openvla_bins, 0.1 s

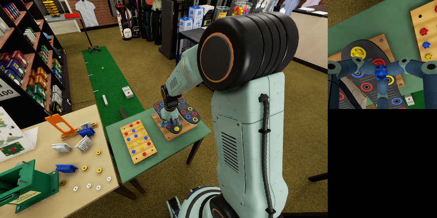R 29 91 718, -1 66 75, -92 -30 26, 19, tips 0 -19 132, 14 8 131, -14 9 132. Base. Camera 773, 0 -66 -76

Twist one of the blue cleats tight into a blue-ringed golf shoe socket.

138 123 135 127 120 118 7 128 128 128 128 128 128 128 128 128 128 128 128
